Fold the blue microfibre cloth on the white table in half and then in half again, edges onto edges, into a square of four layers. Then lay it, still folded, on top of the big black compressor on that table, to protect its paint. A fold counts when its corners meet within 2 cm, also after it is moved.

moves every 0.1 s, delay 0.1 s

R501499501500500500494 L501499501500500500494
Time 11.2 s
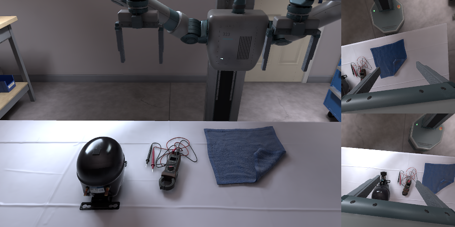C534 R471592471500600500600500492128e446545551 L596595459500600500600500492128e669542501

R506503502500503500500 L500503501500498500500
R514510504499508500484 L497509500500495500488
R527521506499516500500 L494520500500491500500
R540531509498524500487 L490530499500487500486
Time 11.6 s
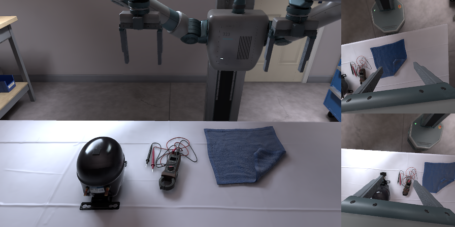C534 R473594472500600500599500487110e446545551 L596597459500600500600500495110e669542500

R550540510498530499500 L487538498500484500500
R557546512497534499487e501507490 L486544497500481500487e490514489
R559550512497535498500 L485547497500480501500e489514489
R560552513497536498487 L485548497499480501487
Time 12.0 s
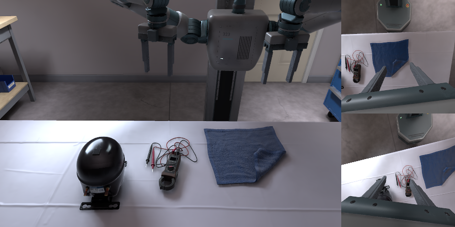C534 R488607474499600497590499457084e446546550 L591609458501600500599499512083e667546498

R560553513497536498500 L484550497499480501500
R560555513498536497488e512509472 L485551497499480500488
R558556512498535497500 L485552497500480500500
R557558512498534497490 L485554498500481500489
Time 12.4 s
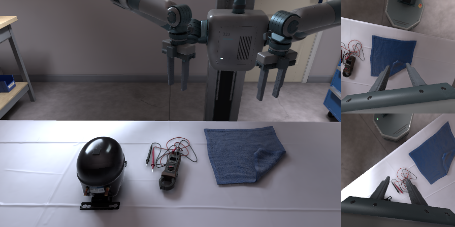C534 R506624478499600495567497426059e449546545 L586625457500600500594500534058e663550494

R555559511497533497500 L485555497500482501500
R553560512497532497490e527512461 L487557498500483501490e484525486
R550562511497530496500e526521458 L488559498499483501500
R547565510498528496495 L488562498499484501494
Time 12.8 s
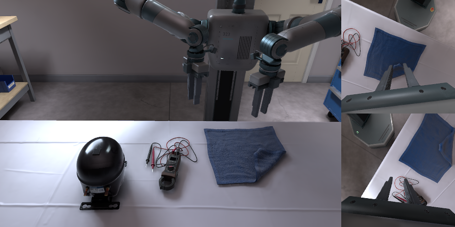C534 R523643481499600492537493407039e456549534 L581642455500600500586500552037e659557490

R541567509498525496500 L489564498499486500500
R535568508498521497500e526539457 L491566498500489500500
R527562507498515498500e517545463 L493561499500492500500
R518553505499510498500e512543471 L496552501500495501500
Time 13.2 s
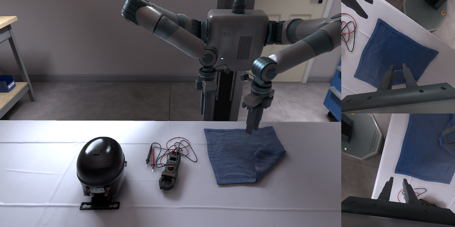C534 R535664483500600490511490401034e464557520 L578663454500600500577500564031e653566486

R510537503 L497536501499497501500
L499520502
R502508502
L501502501500500500500
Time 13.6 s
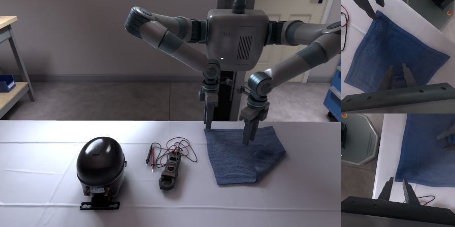C534 R538676484500599490504490401034e467567513 L577674454500600500575500567031e651574483

hold
hold
hold
hold
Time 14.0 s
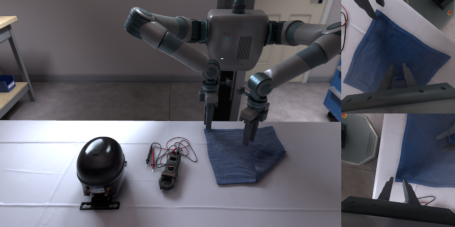C534 R539676484500599490504490401034e467568513 L577675454500600500575500566031e651574483

hold
R501498501 L501498502
hold
hold
L501498501
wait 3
L500505499500499500500
L501511498500498500500
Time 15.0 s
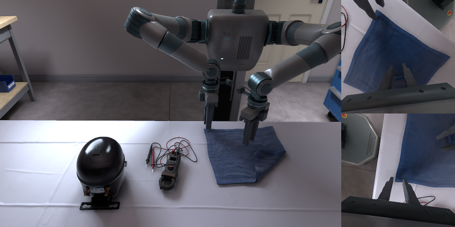C534 R539676484500599490504490401034e467568513 L577674455500600500575500566031e651574483

L503516495
L506516493
L510512489
L513507487
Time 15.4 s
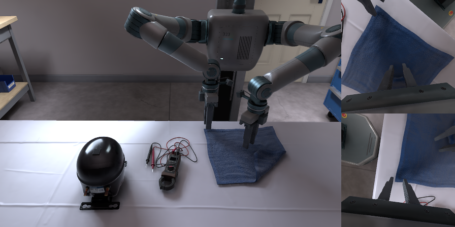C534 R539676484500599490504490401034e467568513 L578679453500600500574500568031e650577482

L518503482
L522501478
L526499474
L527499473e511506500
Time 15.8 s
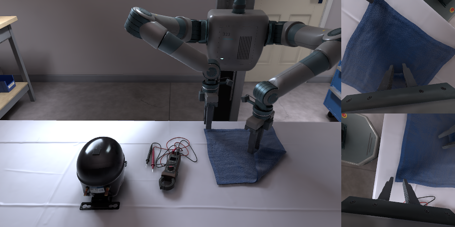C534 R539676484500599490504490401034e467568513 L582681448500600500574500568031e653580482

L528499472499500500497
L528499472499500500496
L528498472499500500509
L528499472
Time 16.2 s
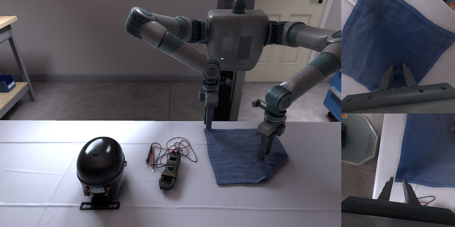C534 R539676484500599490504490401034e467568513 L591681439500600500574500568031e657581482

L528499472
L528499472
L528498472
L528498472
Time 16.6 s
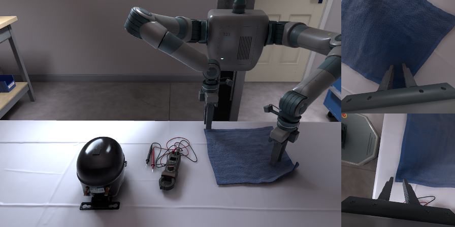C534 R539676484500599490504490401034e467568513 L599681430500600500574500568030e661584482

L528499472
L528499471
L528499472
L528498472
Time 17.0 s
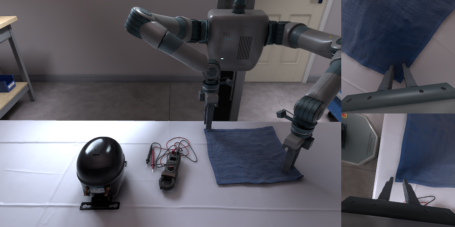C534 R539676484500599490504490401034e467568513 L608680421500600500574500568030e662587482

L526493475500499500500
L524484480500498500500
L518471498499494500500
L512461520498489500500e525466510
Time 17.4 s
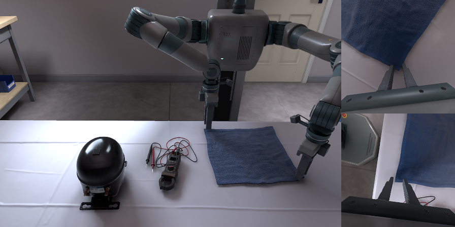C534 R539676484500599490504490401034e467568513 L616679412499600500573500568030e662590481

L505460542497484500500
L500465558497481500500
L496474568498479500500
L494481573498478500503
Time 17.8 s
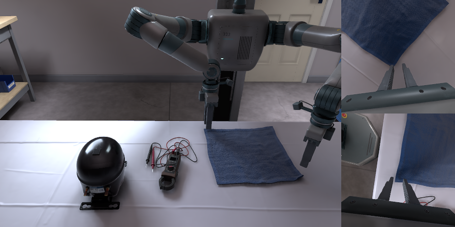C534 R539676484500599490504490401034e467568513 L619668421500600497563502578030e672578486

L493488575499477501500e528467521
R500499501 L492492576498477501500e522469520
L492496577499477502500e517472518
L492500577498477502500
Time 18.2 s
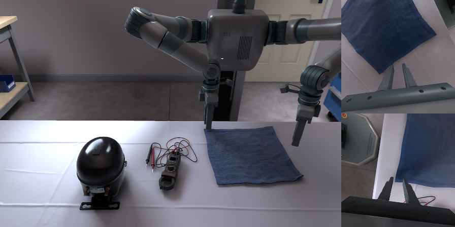C534 R539676484500599490504490401034e467568513 L617663443500600494542505590030e682566493

L492504577499477502500e512487511
L491508576499477502500e510498506
L491514574499478502500
L492519569498479502500
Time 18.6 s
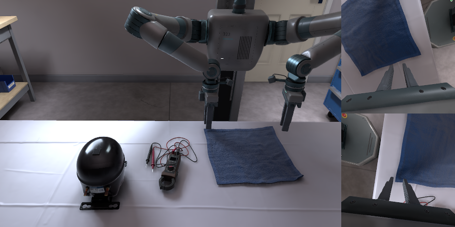C534 R539676484500599490504490401034e467568513 L614664466500600491519508598033e687560497

L493524556499483502500
L495525541499488501500
L497519524500493501500
hold
